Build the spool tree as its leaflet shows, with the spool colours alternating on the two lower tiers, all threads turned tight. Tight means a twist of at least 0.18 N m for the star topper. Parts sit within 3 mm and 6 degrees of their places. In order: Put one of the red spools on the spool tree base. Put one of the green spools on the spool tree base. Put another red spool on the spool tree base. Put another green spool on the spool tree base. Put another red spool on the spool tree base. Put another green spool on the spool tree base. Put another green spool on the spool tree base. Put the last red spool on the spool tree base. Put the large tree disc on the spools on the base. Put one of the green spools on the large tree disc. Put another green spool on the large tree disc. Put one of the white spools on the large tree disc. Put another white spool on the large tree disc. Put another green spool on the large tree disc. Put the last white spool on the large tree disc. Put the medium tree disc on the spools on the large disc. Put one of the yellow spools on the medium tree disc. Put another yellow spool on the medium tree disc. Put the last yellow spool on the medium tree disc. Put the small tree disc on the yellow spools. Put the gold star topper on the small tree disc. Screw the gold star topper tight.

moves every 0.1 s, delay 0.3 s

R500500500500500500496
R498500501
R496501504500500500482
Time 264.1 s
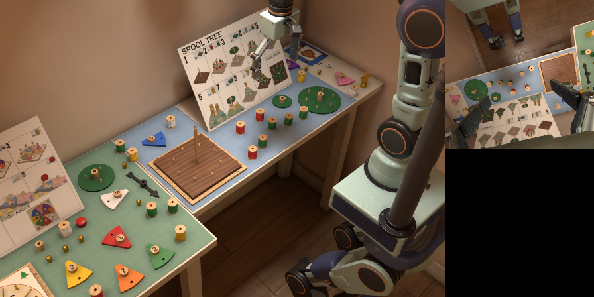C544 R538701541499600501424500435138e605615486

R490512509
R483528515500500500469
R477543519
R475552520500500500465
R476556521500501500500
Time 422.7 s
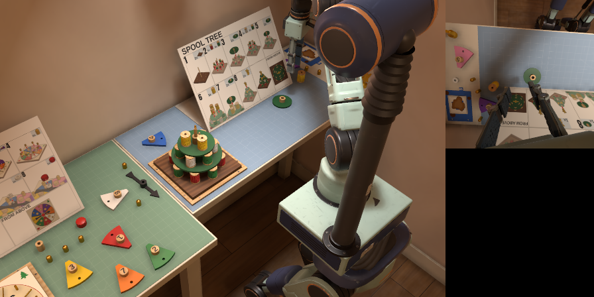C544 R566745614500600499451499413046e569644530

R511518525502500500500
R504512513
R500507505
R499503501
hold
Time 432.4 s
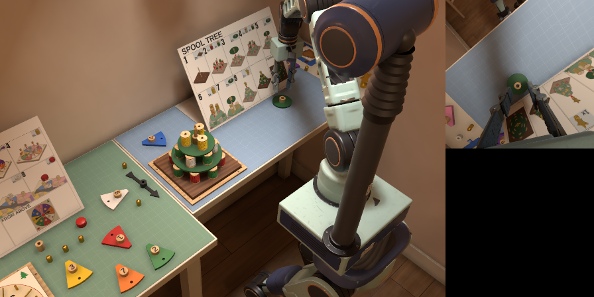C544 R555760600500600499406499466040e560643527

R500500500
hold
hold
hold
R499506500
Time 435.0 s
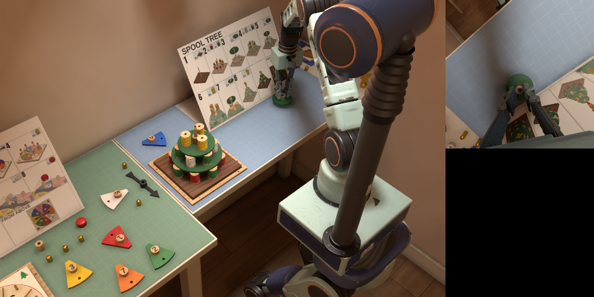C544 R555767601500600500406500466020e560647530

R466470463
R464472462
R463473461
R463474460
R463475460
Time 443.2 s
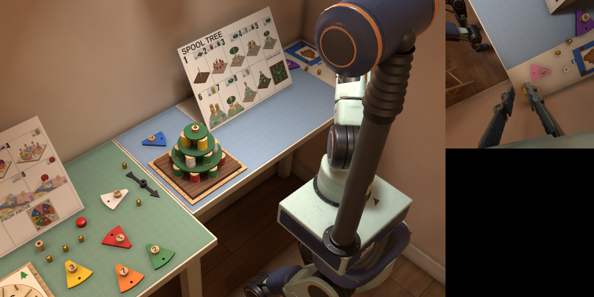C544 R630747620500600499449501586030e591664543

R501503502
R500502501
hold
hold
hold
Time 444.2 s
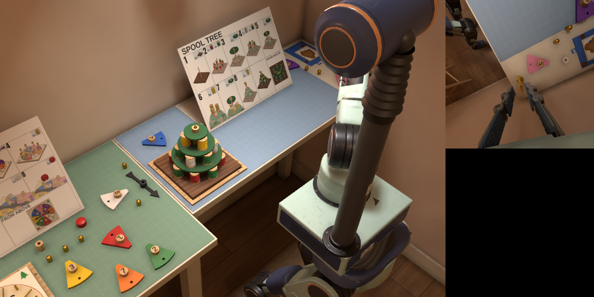C544 R635753625500600500449500586030e597673546

R500518500
R500508500
hold
R500500500500499500500
hold
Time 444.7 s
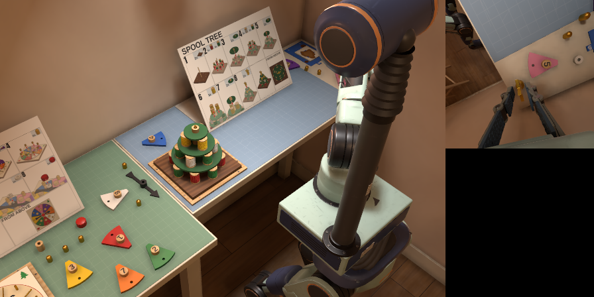C544 R636766625500600500449500586030e598679548

hold
R500500500500500500470
hold
hold
hold
hold
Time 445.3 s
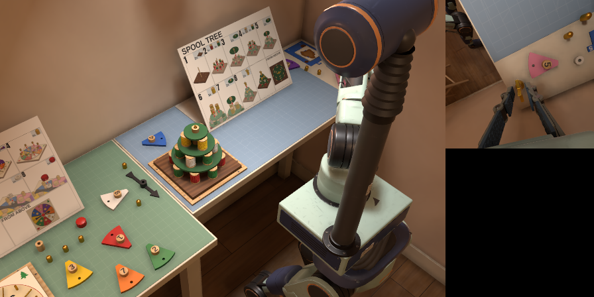C544 R636767625500600500449500586030e598680548

R500499500
R500493500
R499485499
R492480495
R483479489500498500500
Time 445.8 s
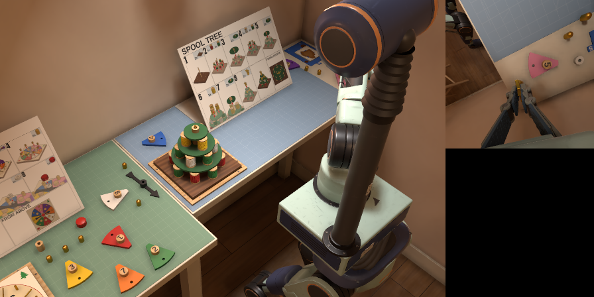C544 R636766625500600500449500586007e598679548

R471476481500494500500
R460476473499489500500
R454476469499485500500
R452478468499483500500
R453480468499481500500e470461470
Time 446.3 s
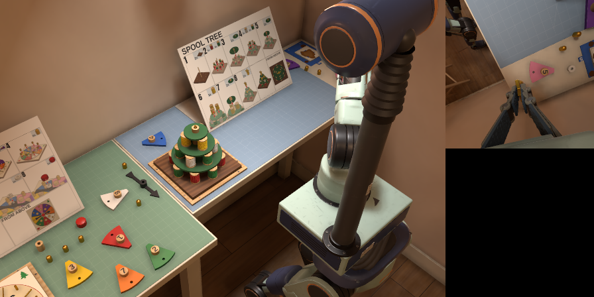C544 R629756620500600501445499584007e590665544

R454481468499480500500
R454481469498479501500
R454482469498477501500
R455483470499476500500
R455483470499475500500
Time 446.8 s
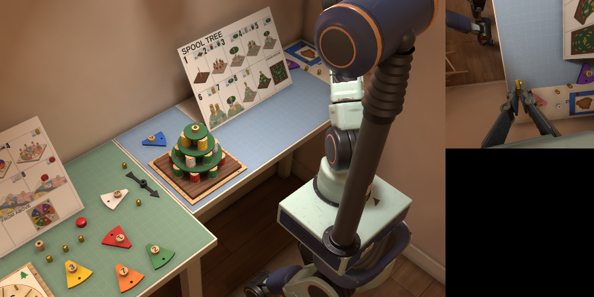C544 R603745603501600502421500562007e573641527

R456483471499474500500
R456484471499474500500
R456484471499474501500
R456484471499473501500
R456485470499473500500
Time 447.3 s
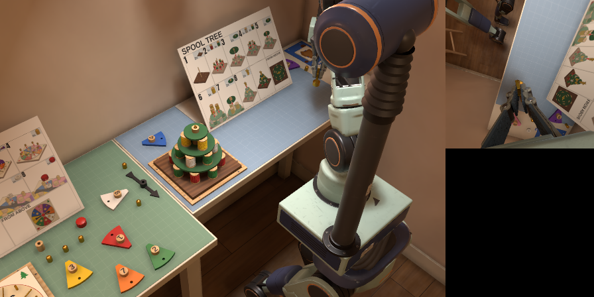C544 R579736586501600501402500520007e567626508

R456485471499474500500
R456485471499474500500
R457485471499474501500
R456486470499474501500
R456486471499475500500
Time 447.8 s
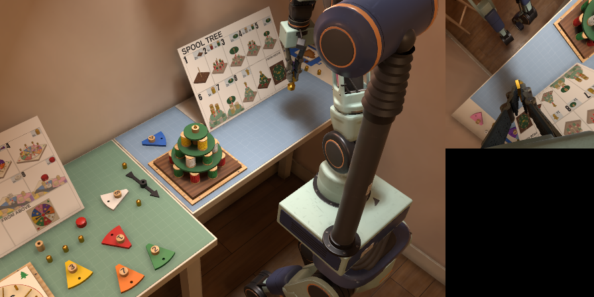C544 R555727570500600501404501470007e567619491

R455486470499475500500
R454486470499475500500
R454485470499476501500
R454486469499478501500
R453486469500480501500
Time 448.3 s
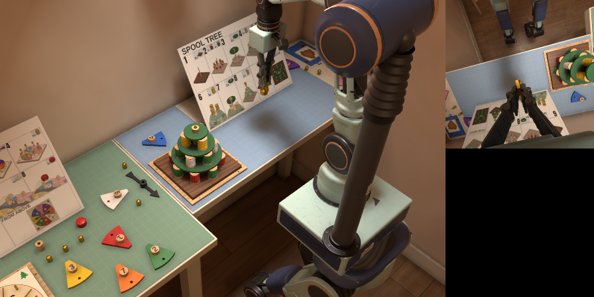C544 R531719554501600500429501429007e567616481

R453487469500481500500
R452487468499482500500
R451488468499484501500
R454490469500488501500
R458493472500491501500
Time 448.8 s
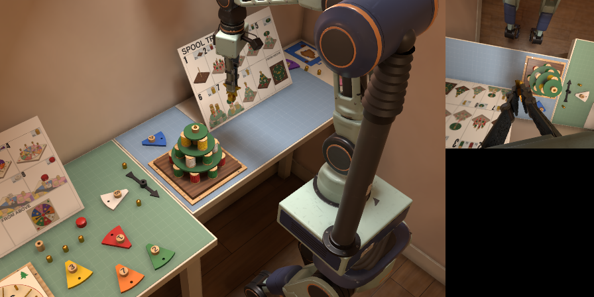C544 R505711536501600501464501407007e565616477

R468498480
R481502488
R492503494
R498503498
R500503500
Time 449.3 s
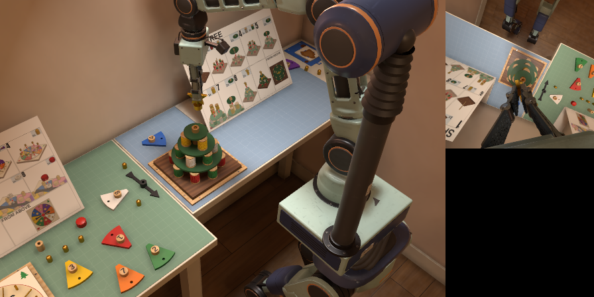C544 R482707520500600501484501401007e556618478

R500503501
hold
hold
hold
R502509500500499500500
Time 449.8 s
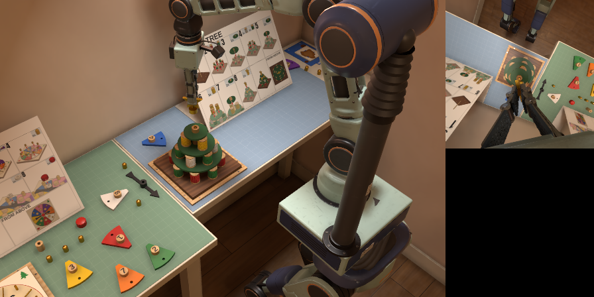C544 R480709519500600500484500401007e555618479

R503518499
R503523500
R502523500
R501518500
R500512500
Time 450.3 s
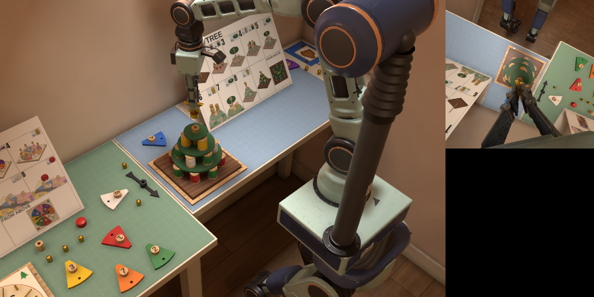C544 R481714519500600500485500401007e555618479

R500509500
R500507500
R500504500
R500501500500500499500
hold
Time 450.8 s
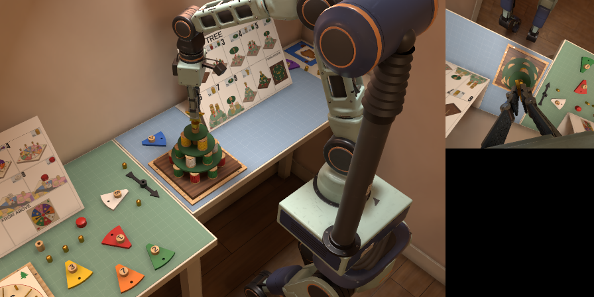C544 R481722519500600500485500401007e553619480

R501499500
R501499500500503500500
R501500500500519500500
R501502500500537500500
R501503500500545499500
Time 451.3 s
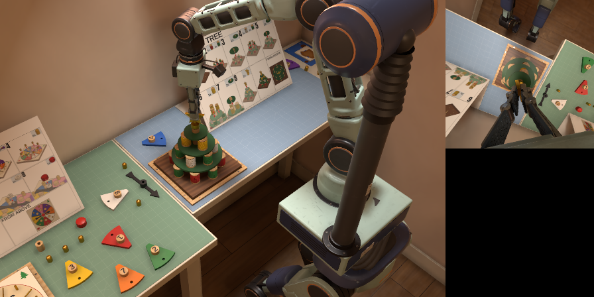C544 R481723519500600500484500401007e552619481

R501503500501546499500
R501503500501547499500
R501502500500547499500
R501502500500546500500
R501502500501546499500
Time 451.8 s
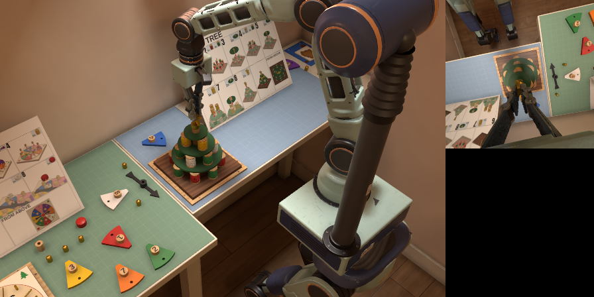C544 R481723519500600500424500435007e551619479

R501502500501546499500
R501502500501546499500
R501501500501547499500
R501501500501547499500
R501502500501546499500
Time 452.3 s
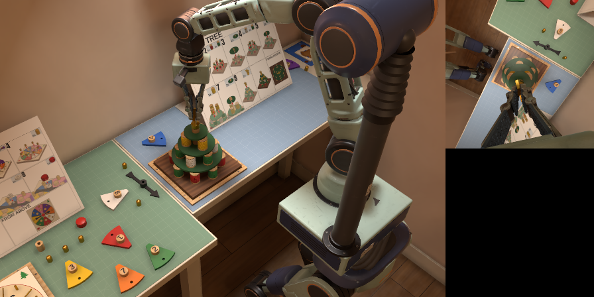C544 R481723519500600500401500516007e550619477

R501502500501546499500
R501502500501546499500
R501501500501546499500
R501502500501546499500
R501502500500546499500
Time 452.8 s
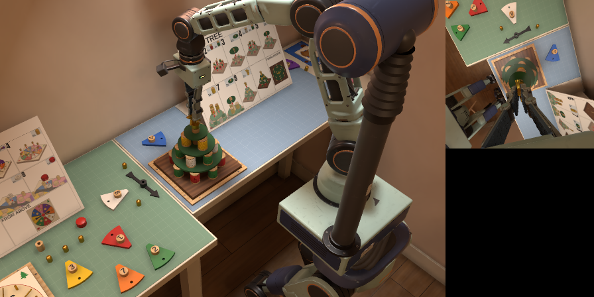C544 R481723519499600500449500586007e549619476

R501501500500545498500
R501501500500540498500
R501501500500523499500
hold
hold
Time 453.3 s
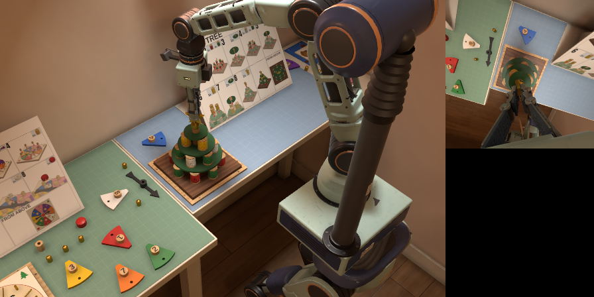C544 R481723519499600500532500595007e548619473

R501501500500500499540
R501501500500496499540
R501501500500476499540
R500500500500455500540
R500500500499446500538
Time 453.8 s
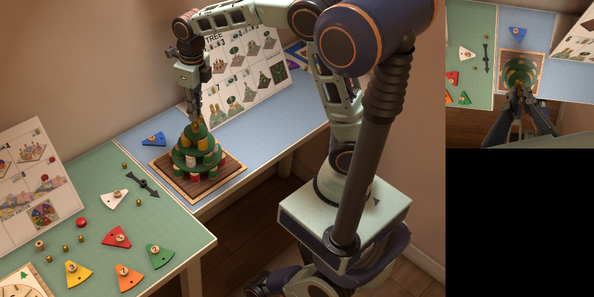C544 R481723519500600500544500590013e548620473

R500500500499445500500
R499500500499444501500
R499500500499444501500
R500500500499444500500
R500500500500445500500
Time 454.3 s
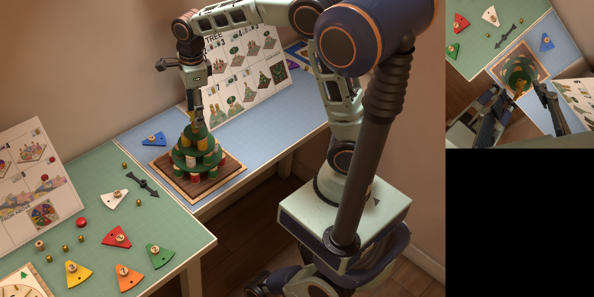C544 R481723519500600500460500592068e548620475

R500500500500445500500
R500499500499445500500
R500500501499445500500
R500500500499445501500
R500500499499445501500
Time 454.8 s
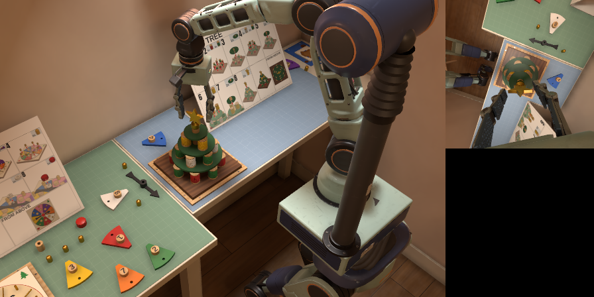C544 R481723519500600500401500511068e550619477

R500500500499445500500
R500501501500445500500
R500500501500444500500
R500499500499445500500
R500500500499445500500
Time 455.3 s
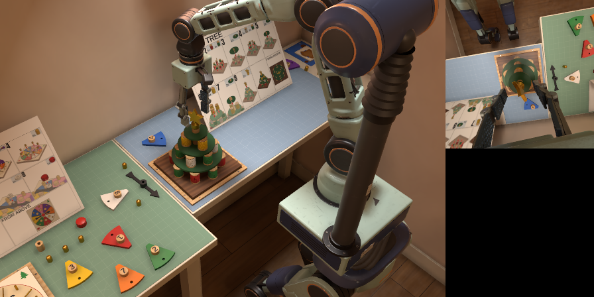C544 R481723519500600500441500419068e552619480

R500501500499445501500
R500500499499445501500
R500500500500445500500
R500500500500444500500
R500500500500444500500
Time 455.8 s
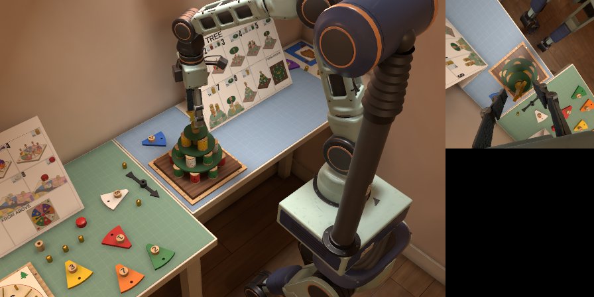C544 R481723519500600500540500408068e553620483

R500500500499445501500
R500500500499445500500
R501500500500445500500
R500500500500444501500
R500500500499447501473
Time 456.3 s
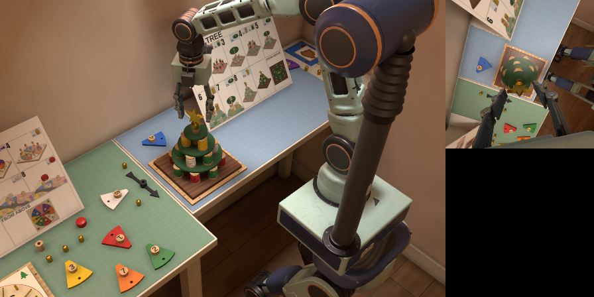C544 R481723519500600500599500489068e554620485

R500500500499457500500
R500500501500469500500
R500500500500474500500
R501501500500475500460
R500500500500482500460e505502509
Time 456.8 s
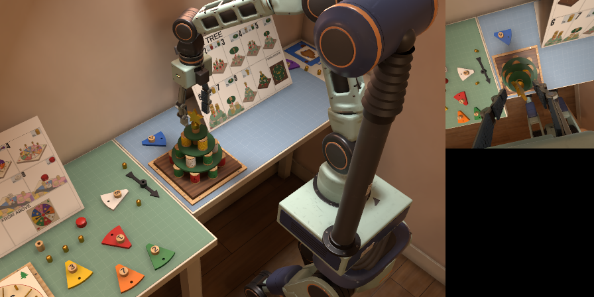C544 R481723519500600500569500573068e556620489

R500500500500493500460
R500500500499499500468
hold
R500500500500501500500
hold
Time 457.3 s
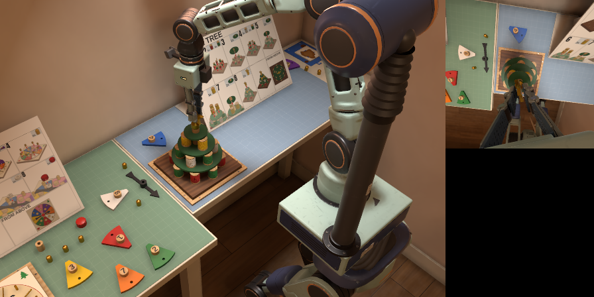C544 R481723519500600500543500590010e558621492

R500500500500501500500
R500500500500517500500
R500500500501539500500
R500500500501551500500
R500500501501555499500
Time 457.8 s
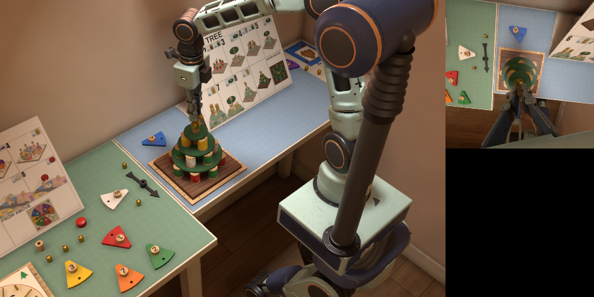C544 R481723519500600500547500588007e558621492

R500500501501555499500
R500500501501556499500
R501500501501556500500
R501500501501556499500
R501500501501556499500
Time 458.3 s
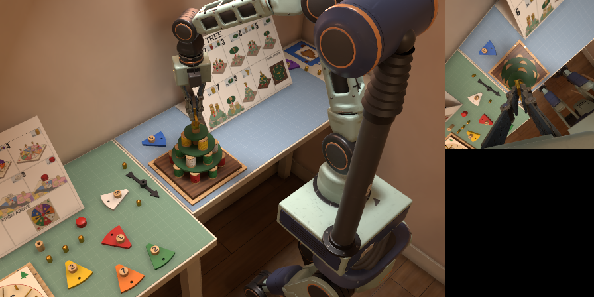C544 R481723519500600500599500511007e556620488

R501499501501555499500
R501499501501556499500
R501499500501555498500
R501499500501556498500
R501499500501556499500
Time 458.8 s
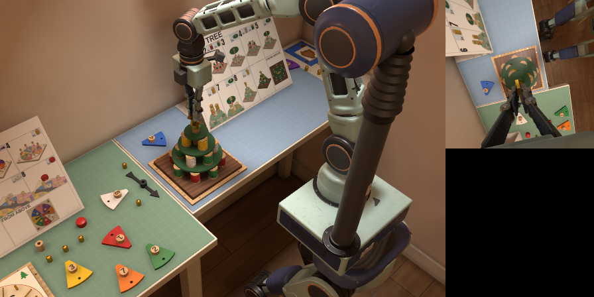C544 R481723519499600499559500419007e554620485

R502500500501556499500
R502499500500555499500
R501499500500556499500
R501499499500555499500
R501499499500556499500
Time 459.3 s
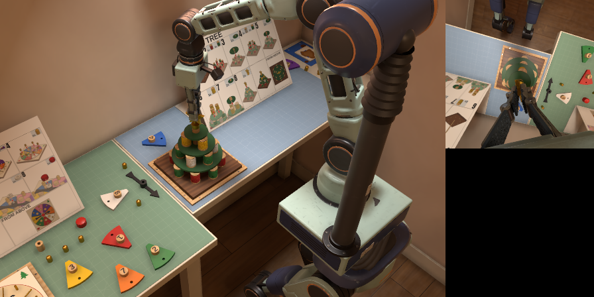C544 R481723519499600500459500409007e553619482

R501499499500556499500
R501499499500555499500
R501499499500556499500
R501499499500555499500
R500499499501555499500
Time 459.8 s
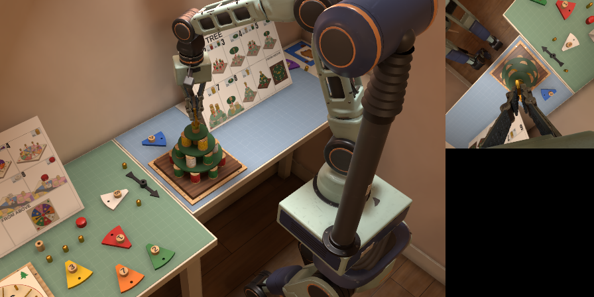C544 R481723519500600500401500490007e551619479

R500499499501555499500
R500499499501555499500
R500499499501555499500
R500499499501555499500
R500499500501556499500
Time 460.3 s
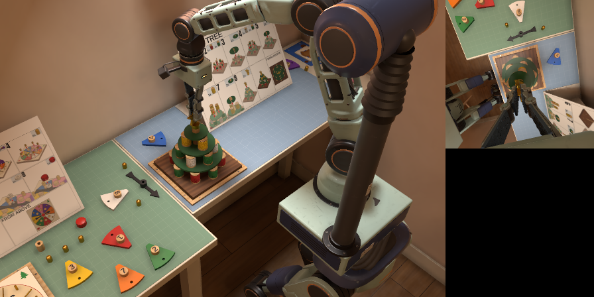C544 R481723519500600500442500581007e550619477

R499499500501554499500
R499499500500538499500
R500499500500516500500
R500499500
hold
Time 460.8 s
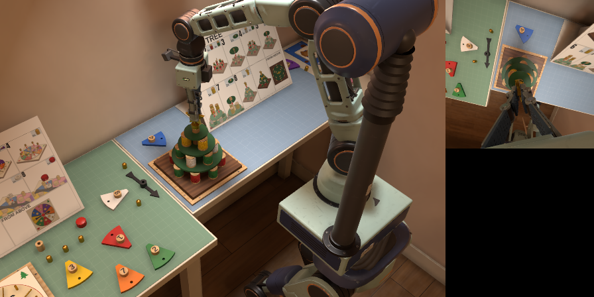C544 R481723519500600500537500593007e548620474

hold
hold
hold
R499498501
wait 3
R500498500500500500540
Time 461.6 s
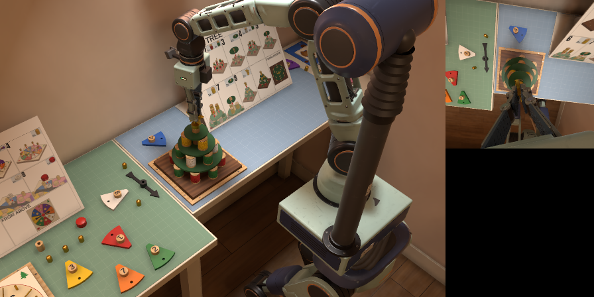C544 R481723519500600500544500590007e548620474

R500498500500496500540
R500498500500477500540
R501500499500456500540
R501500500499447500540
R501500500499445500528
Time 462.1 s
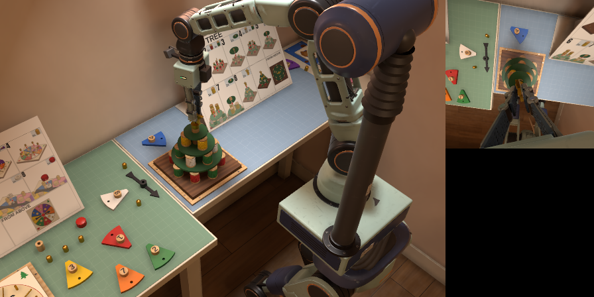C544 R481723519500600500537500593020e548620474

R500501500499444500500
R500501499500444500500
R500500500500445500500
R500500500499445500500
R500500500499444500500
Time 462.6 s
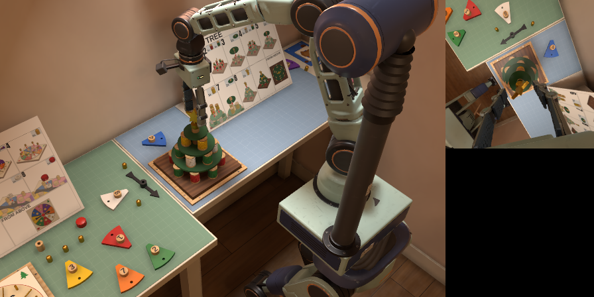C544 R481723519500600500442500581068e550619477

R500500500499445501500
R500500500499445501500
R500500500499445500500
R500500500500445500500
R500500500500445500500
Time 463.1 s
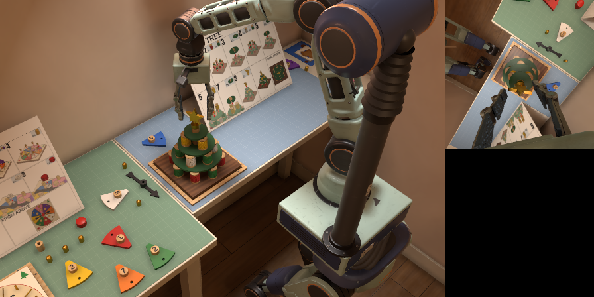C544 R481723519500600500401500490068e551619479

R500500500499444500500
R500500500499444500500
R500500500499445500500
R500500500499445501500
R500500500500445501500
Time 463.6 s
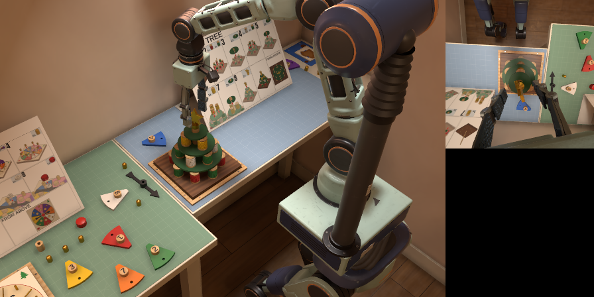C544 R481723519500600500459500409068e552620482

R501500500500444500500
R500500500500445500500
R499500500499445500500
R500500500499445500500
R500500500499444500500
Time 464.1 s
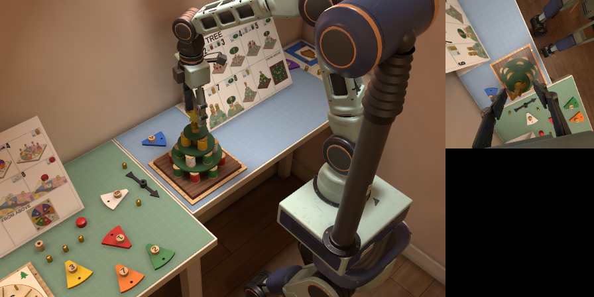C544 R481723519500600500559500419068e554620484

R500500500499445501500
R500500500500445501500
R501500500500446501500
R500500500499445500473
R500500500499445500500
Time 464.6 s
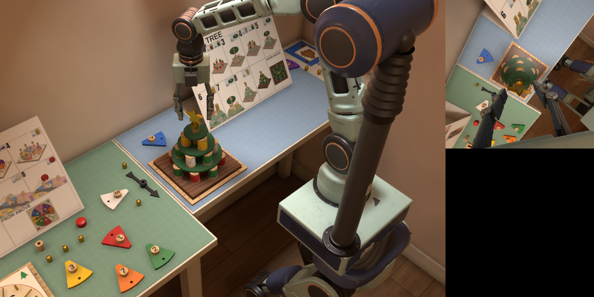C544 R481723519500600500599500511068e555620487

R500500500500448500460
R500500500500468500460
R500500500500489500460
R500500500500499500467
R500500500
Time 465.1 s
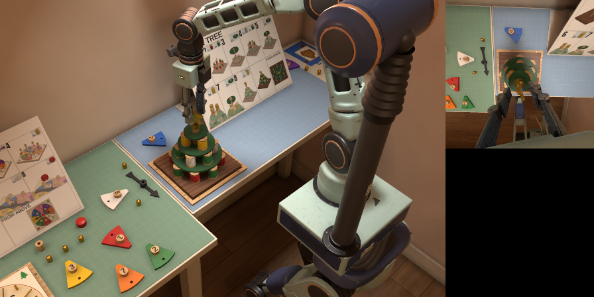C544 R481723519500600500547500588040e557621491

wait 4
R500501500
hold
hold
R500501500500523500500
R500501500500546500500
R500501500501555500500
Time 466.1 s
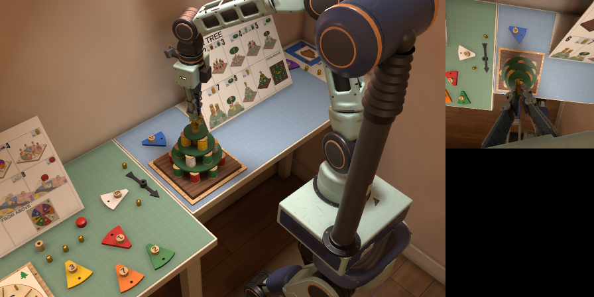C544 R481723519500600500544500590007e557621492

R500501500501556500500
R500501500501556499500
R501501501501556499500
R501501501501555499500
R501501501501556499500
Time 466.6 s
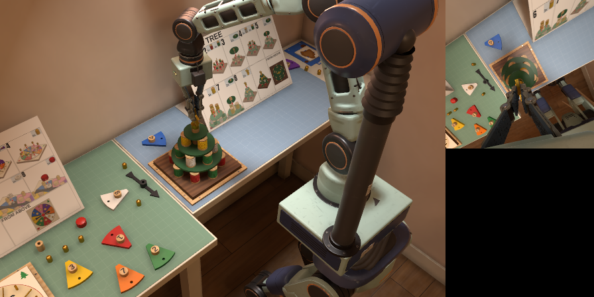C544 R481723519500600500594500535007e556620489

R502501501501555499500
R502501500501555499500
R502501500501556498500
R503501500501555498500
R503501500500555498500
